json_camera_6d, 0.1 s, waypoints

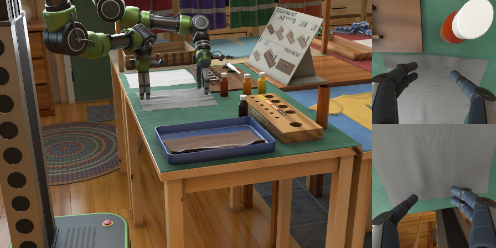R -162 -122 1863, 3 94 34, 15 33 -93, 63, tips 0 -41 145, 12 39 146, -12 40 147. L 71 -144 1896, 3 93 37, 16 37 -92, 64, tips 0 41 146, 12 -40 147, -12 -40 147. Base. Camera 1389, -3 -93 -36
{"right": {"position": [-0.162, -0.122, 1.863], "rotation": [0.988, -0.078, 0.136, 0.154, 0.334, -0.930], "gripper": 0.063, "thumb": [0.000, -0.041, 0.145], "index": [0.012, 0.039, 0.146], "middle": [-0.012, 0.040, 0.147]}, "left": {"position": [0.071, -0.144, 1.896], "rotation": [0.987, -0.089, 0.135, 0.158, 0.365, -0.917], "gripper": 0.064, "thumb": [0.000, 0.041, 0.146], "index": [0.012, -0.040, 0.147], "middle": [-0.012, -0.040, 0.147]}, "base": [0.000, 0.000, 0.000]}

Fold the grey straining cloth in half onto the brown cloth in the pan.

{"right": {"position": [-0.160, -0.119, 1.863], "rotation": [0.987, -0.080, 0.143, 0.161, 0.339, -0.927], "gripper": 0.063, "thumb": [0.000, -0.040, 0.145], "index": [0.012, 0.039, 0.147], "middle": [-0.012, 0.040, 0.147]}, "left": {"position": [0.073, -0.140, 1.898], "rotation": [0.986, -0.090, 0.142, 0.166, 0.365, -0.916], "gripper": 0.063, "thumb": [0.000, 0.041, 0.146], "index": [0.012, -0.041, 0.147], "middle": [-0.012, -0.040, 0.147]}, "base": [0.000, 0.000, 0.000]}
